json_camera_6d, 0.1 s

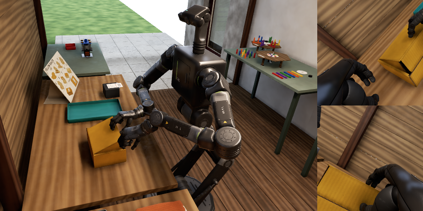R -225 132 1393, -55 83 -3, -67 -47 -57, 41, tips 15 19 124, 24 74 125, 6 76 125, -10 40 63, -21 40 57. L -141 191 1201, -23 84 49, 97 22 7, 25, tips 15 -27 124, 23 -67 125, 6 -67 125, -10 -40 66, -21 -39 59. Base. Camera 1728, 5 -87 -48
{"right": {"position": [-0.225, 0.132, 1.393], "rotation": [0.492, 0.293, -0.820, -0.674, -0.468, -0.572], "gripper": 0.041, "thumb": [0.015, 0.019, 0.124], "index": [0.024, 0.074, 0.125], "middle": [0.006, 0.076, 0.125], "ring": [-0.010, 0.040, 0.063], "little": [-0.021, 0.040, 0.057]}, "left": {"position": [-0.141, 0.191, 1.201], "rotation": [0.051, -0.492, 0.869, 0.973, 0.221, 0.068], "gripper": 0.025, "thumb": [0.015, -0.027, 0.124], "index": [0.023, -0.067, 0.125], "middle": [0.006, -0.067, 0.125], "ring": [-0.010, -0.040, 0.066], "little": [-0.021, -0.039, 0.059]}, "base": [0.000, 0.000, 0.000]}

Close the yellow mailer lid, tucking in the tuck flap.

{"right": {"position": [-0.223, 0.131, 1.393], "rotation": [0.470, 0.289, -0.834, -0.760, -0.349, -0.549], "gripper": 0.036, "thumb": [0.015, 0.021, 0.124], "index": [0.024, 0.073, 0.125], "middle": [0.006, 0.074, 0.125], "ring": [-0.010, 0.040, 0.064], "little": [-0.021, 0.040, 0.058]}, "left": {"position": [-0.141, 0.191, 1.201], "rotation": [0.051, -0.493, 0.868, 0.973, 0.219, 0.067], "gripper": 0.025, "thumb": [0.015, -0.027, 0.124], "index": [0.023, -0.067, 0.125], "middle": [0.006, -0.067, 0.125], "ring": [-0.010, -0.040, 0.066], "little": [-0.022, -0.040, 0.059]}, "base": [0.000, 0.000, 0.000]}
